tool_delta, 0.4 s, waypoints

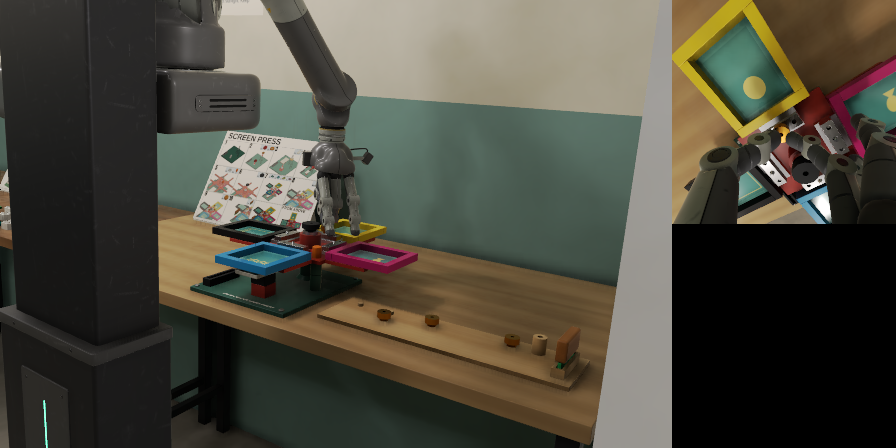R -3 329 1484, 0 100 1, 34 1 -94, 5, tips 0 -16 174, 30 95 176, 0 12 176, -30 103 173. Base. Camera 1267, 1 22 97, 100 -5 0

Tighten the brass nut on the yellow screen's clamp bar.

R497498502500500609495t500505498i500501500m500487495r500504497 B500500500
